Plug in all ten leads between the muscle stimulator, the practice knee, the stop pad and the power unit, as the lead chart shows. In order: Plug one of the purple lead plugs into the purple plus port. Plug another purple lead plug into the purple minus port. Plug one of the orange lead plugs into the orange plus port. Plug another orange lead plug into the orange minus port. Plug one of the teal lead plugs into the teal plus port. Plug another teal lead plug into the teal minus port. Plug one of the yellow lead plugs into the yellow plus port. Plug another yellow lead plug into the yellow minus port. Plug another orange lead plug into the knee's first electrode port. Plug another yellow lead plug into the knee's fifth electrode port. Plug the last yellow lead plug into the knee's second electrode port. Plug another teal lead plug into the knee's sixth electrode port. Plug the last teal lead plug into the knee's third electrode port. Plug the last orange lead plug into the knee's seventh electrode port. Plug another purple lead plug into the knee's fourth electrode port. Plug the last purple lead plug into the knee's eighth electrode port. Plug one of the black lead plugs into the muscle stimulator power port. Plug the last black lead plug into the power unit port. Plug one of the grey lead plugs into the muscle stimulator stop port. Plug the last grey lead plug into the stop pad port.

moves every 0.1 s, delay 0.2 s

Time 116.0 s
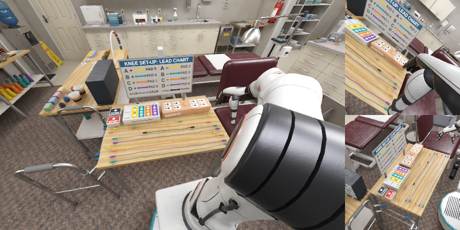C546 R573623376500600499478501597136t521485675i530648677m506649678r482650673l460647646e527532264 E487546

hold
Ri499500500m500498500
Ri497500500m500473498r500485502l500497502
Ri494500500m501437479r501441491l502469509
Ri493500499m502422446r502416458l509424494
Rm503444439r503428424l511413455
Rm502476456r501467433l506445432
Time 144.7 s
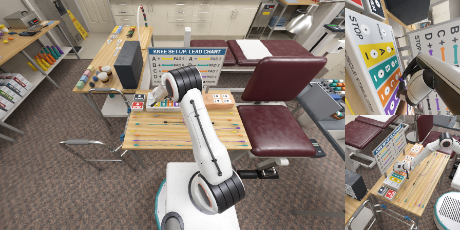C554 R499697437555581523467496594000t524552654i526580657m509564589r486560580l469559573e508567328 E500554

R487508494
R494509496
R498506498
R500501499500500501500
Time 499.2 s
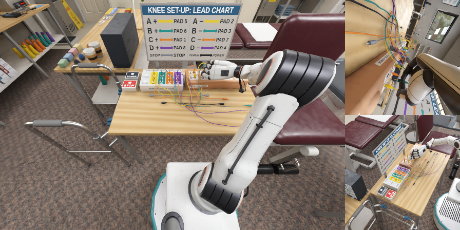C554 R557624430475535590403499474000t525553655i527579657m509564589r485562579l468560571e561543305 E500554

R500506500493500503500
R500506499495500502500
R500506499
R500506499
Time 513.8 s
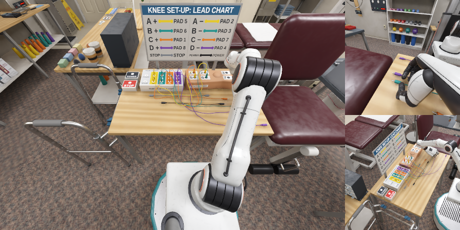C554 R623653380551586499499499400003t524549654i525585657m509562605r486557594l469555584e557557324 E500554

R500506499
hold
hold
Rt499500501
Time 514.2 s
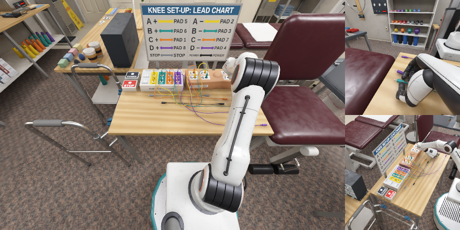C554 R625657379555584499500499400002t525549654i525584656m509562605r486557594l469555584e558558325 E500554

Rt499503501i500497501
Rt499504501i500496501
Ri500495500
Rt499504500i501495500
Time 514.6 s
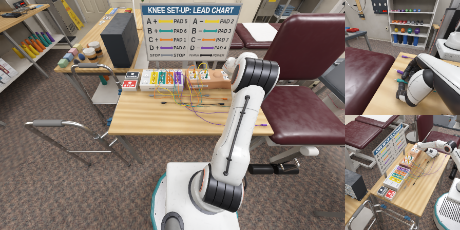C554 R625657379554584499500499400001t525550654i525583656m509562605r486557594l469555584e558558325 E500554

Rt499501499i500498499r500500499
Rt500503498i501496498m500500496r500500496l501501497
Rt499504498l501501496
Rm500500495r500500496
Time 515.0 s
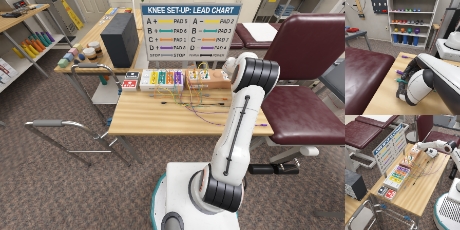C554 R625657379554584500500500400000t525552655i526580657m509562605r486557594l469555584e558558325 E500554

Rm500500495r500500496l501501496
hold
Rm500500496r500501496l500501497
Rm500500496r500501496l500501497
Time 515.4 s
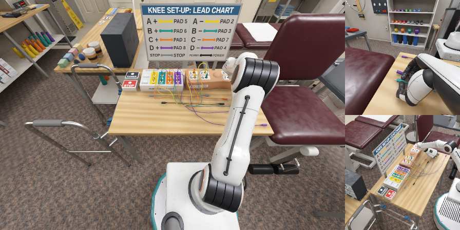C554 R625657379554584499500499400000t526552654i526580656m509562598r486557588l470557579e558558325 E500554

hold
Rm500501496r500501497l500501497
hold
R501499499t500508497i501492497m500501500r499502499l500500499
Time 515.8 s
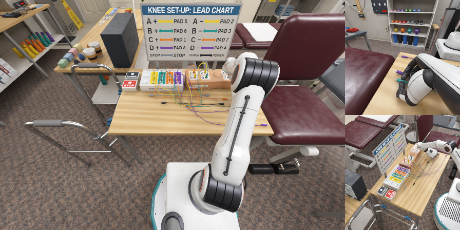C554 R625657379554584499500499400000t526552654i526580656m509562594r486558584l470558576e558558325 E500554

R501492499t501515494i503486493l501500501
R500482499502501501500t502519490i503482489m500501500r499501499l501500500
R499471500503503502500t501515493i502486492m500501497r500501497l500501498
R498467502506505506500t501512494i499488494m500501496
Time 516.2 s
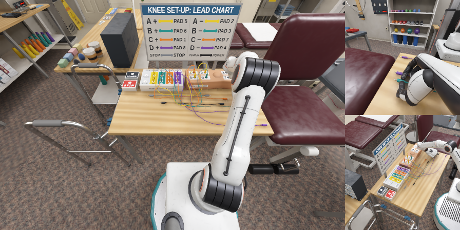C554 R625656379554584499500499400000t525553654i527579656m509563593r486560583l469558575e558558325 E500554

R498468504509507510500t502514493i499487493r500501497
R498470505510509511500t503516492i503485491
R498474506511509512500t503518491i504483490
R497477507511509512500t503520490i503481489
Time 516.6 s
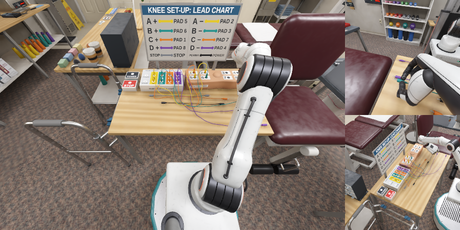C554 R624644380547588503492508401000t524553655i526579657m509564589r486560580l469559573e558553320 E500554

R497478508511509512500
R496478510511509512500i504481488
R495480511512509512500t502519489
R494483512512509512500
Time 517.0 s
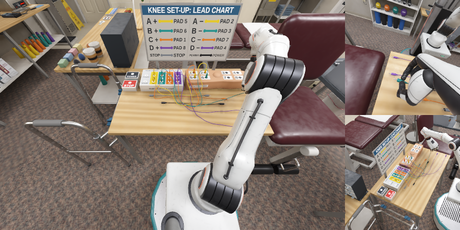C554 R621632385530594514473522406000t524554655i526579657m509564589r486561580l469559572e562551316 E500554

R493483514511509513500
R493485515511509513500
R493487516512509512500
R492489517512509512500
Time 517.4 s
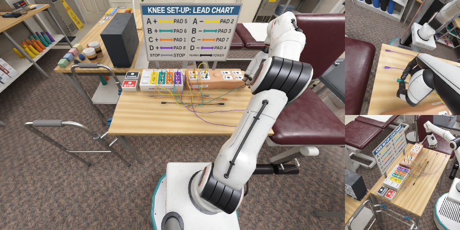C554 R618626391517595524458530414000t524554655i527579657m509564589r486561580l469559572e567552315 E500554

R491489517512509512500
R491491518512510512500
R491492518512510512500
R491494518513509512500
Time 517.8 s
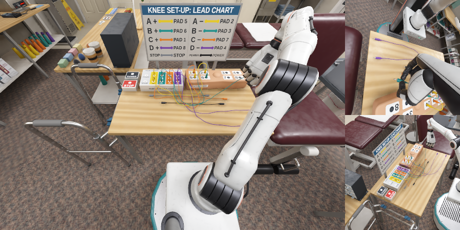C554 R614620400504591540438534429000t524554655i527579657m509564589r486561580l469559572e571554315 E500554

R491495518513509513500
R490496518513509512500
R491497518512509512500
R490496518513509512500
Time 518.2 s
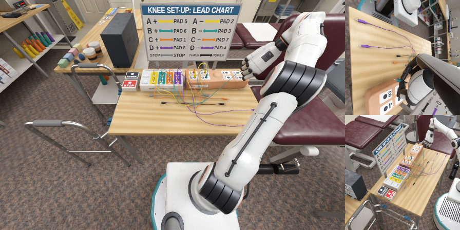C554 R609618410495583555423531445000t524554655i527579657m509564589r486561580l469559572e574554313 E500554

R490498519513509512500
R490499519513510512500t501519490
R491501518512509512500
R490501517512509512500
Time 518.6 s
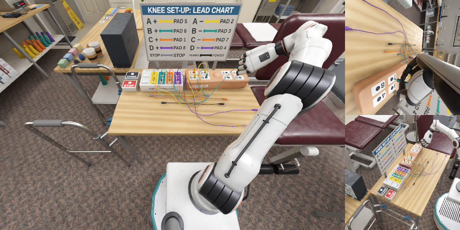C554 R605616418490573568412526459000t524554655i527579657m509564589r486561580l469559572e575552310 E500554

R490502518513510512500
R490503519513510512500
R489505521512509512500
R489509523511508511500
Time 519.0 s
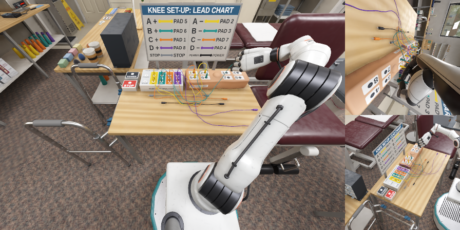C554 R601616429489556582403513478000t523554655i527579657m509564589r486561580l469559572e574551308 E500554

R490514523509507508500t504520489i503480488
R493516520506504505500
R495513515503502502500
R498509508
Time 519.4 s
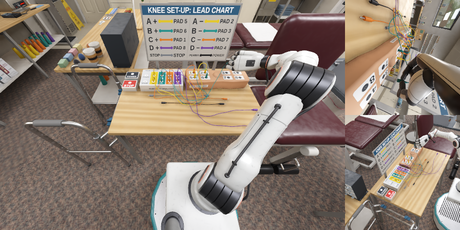C554 R597619438491544589401502489000t523554655i527579657m509564589r486561580l469559572e575552310 E500554

R498504502
Rt503519490i503482489r500501499
Rt503515493i502486492m500500499l500501499
Rt502510495i502490495m500500498r500501498
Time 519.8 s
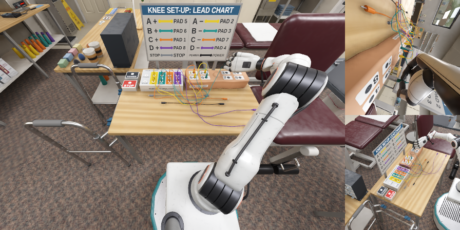C554 R596623443492542590400500491000t524554655i527579657m509564589r486561580l469559572e576555313 E500554

Ri502490495m500500499
Rr499500500
Rm500500501l501499501
hold
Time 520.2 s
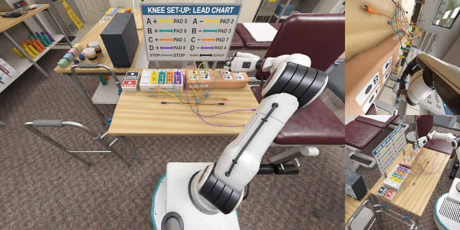C554 R596623443492542590400500491000t524553655i527579657m509564588r486562578l468560571e576555313 E500554

R500502499499500501500
R500506500497500502500
R501508500495500503500
R500508500494500503500
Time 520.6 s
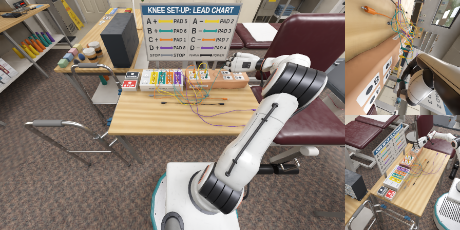C554 R596624443492543590400499491000t524553655i526579657m509564588r485561579l468560572e576555313 E500554

R500507500495500503500
R499506500
R500505499
R500506499
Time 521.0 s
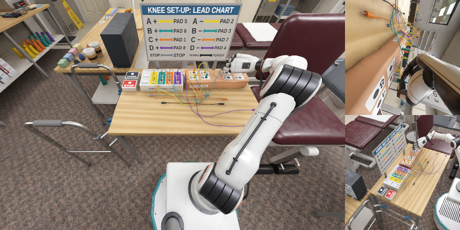C554 R596628443489550586401494491000t524553655i526579657m509564588r485561579l468560572e577558315 E500554

R500506499
R499505499
R499504499
Rt502512494i502488494
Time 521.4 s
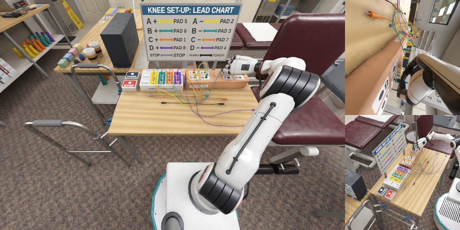C554 R596631443489549586401494491000t523553655i526579657m509564588r485561579l468560572e578560316 E500554

Rt503514493i503486492
Rt503516492i503484491
Rt503518491i503483490
Rt503520490i504481489
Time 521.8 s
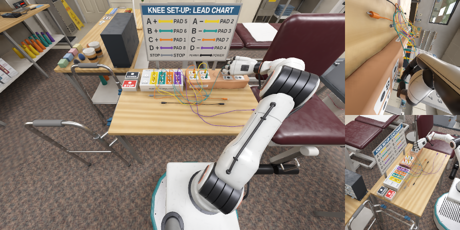C554 R596632443489549586401494491000t524554655i526579657m509564588r485561579l468560572e578560316 E500554

Rt503520489i503480488
hold
Ri502479486
R499498499
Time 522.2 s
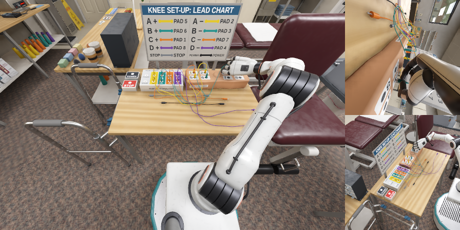C554 R596632443490550586401494492000t521555655i528580658m509564588r485561579l468560572e578560316 E500554

R499498499t506517491i504482489
R499498499t504512494i502486492m500500499r500501498l500501499
Rt504510495i502488493r500501499
Rl501500500
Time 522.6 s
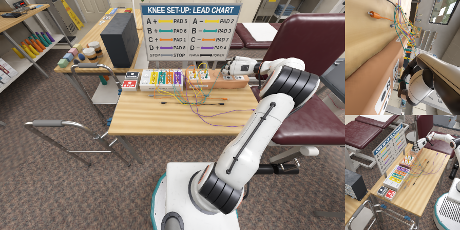C554 R596632443490549586401494491000t521554655i526579658m509564588r485561579l468560572e578560316 E500554

R499498499m500500501
hold
hold
hold
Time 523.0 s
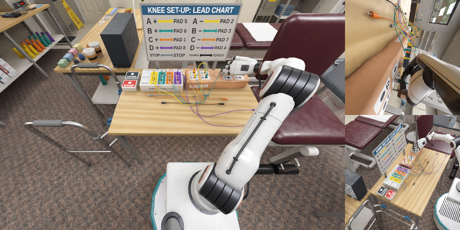C554 R596632443490549586401494491000t522554655i526579658m509564588r485562579l469560572e578560316 E500554

R499494499
R499489499
hold
R500497499
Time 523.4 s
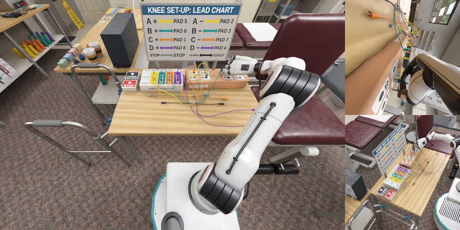C554 R596630443489549586401494491000t522554655i526579658m509564589r485562579l469560572e578559316 E500554

hold
hold
R499499499
hold
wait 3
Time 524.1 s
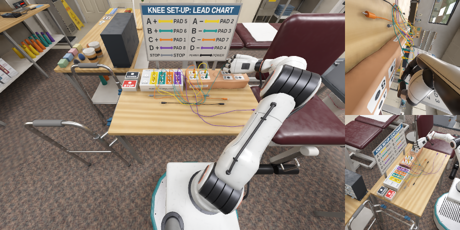C554 R596629443490549586401494491000t522554655i526579658m509564589r485562579l469560572e577559315 E500554

hold
R500499499
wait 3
R501502498502500499500
R502504497504500498500
R501505497
R500504498
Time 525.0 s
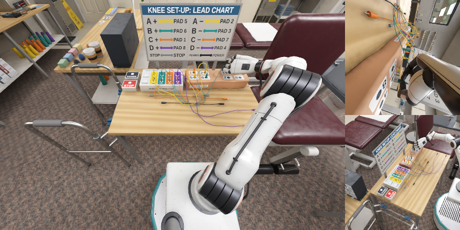C554 R596630443490548587401495491000t522554655i526579658m509564589r485562579l469560572e578559315 E500554

R500505499
R500505499
Rt504511495r500500501
Rt504514493i503486492
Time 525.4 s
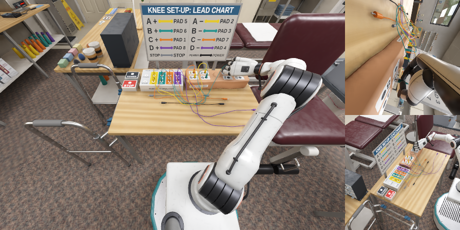C554 R597632443490546588400496491000t522554655i526579658m509564589r485562579l469560572e578559315 E500554

Rt504516492i503484491
Rt505517491i504482489
Rt505519490i504480488
Rt506521489i505479487
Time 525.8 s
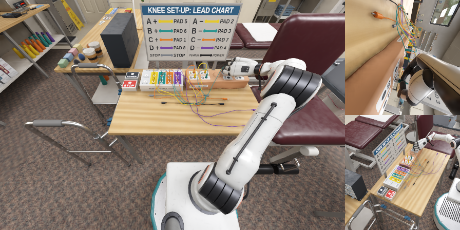C554 R597632443490546588400496491000t522554655i526579658m509564589r486562580l469560572e578559315 E500554

hold
Rt505521489
hold
R499500499
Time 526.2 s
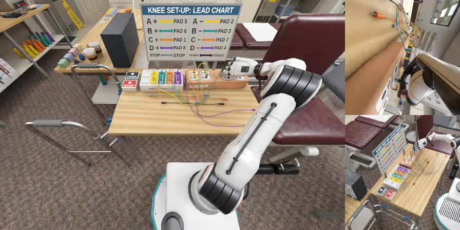C554 R597632443490546588400496491000t522554655i526579658m509564589r486562580l469560572e578559315 E500554

R500496499
R500493499
R500492499t505517491i504482489r500500499
R499494499t504513493i503486492m500500498r500501498l500500499
Rt503510495i502489494m500500499r500500498
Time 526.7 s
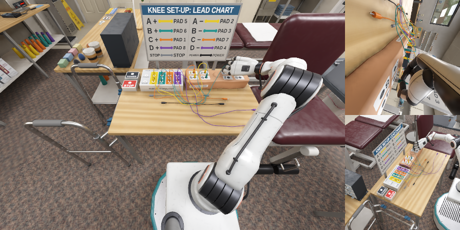C554 R597631442490547588400496491000t522554655i526579658m509564589r486562580l469560572e578559315 E500554

Rt503511495r500500499
Rm500500501l501500501
hold
hold
R498501501501500500500
